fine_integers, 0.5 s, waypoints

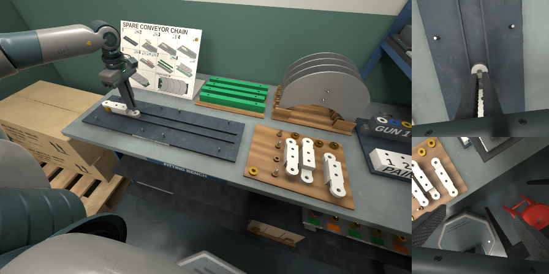R 420 -281 312, 7 -10 -99, -54 -84 4, 128. L 514 561 69, 0 0 -100, -99 -13 0, 8. Base. Head 26 48. Camera 125 35 511, 61 29 -74, 43 -90 0
41967,-28088,31226,29399,-8633,1507,12800,51389,56051,6884,23604,-20719,-82,826,0,0,0,4481,8302

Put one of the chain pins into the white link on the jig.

41941,-28173,31238,29414,-8636,1503,12800,51475,55871,6884,23589,-20709,93,0,10,26,-6,4480,8302
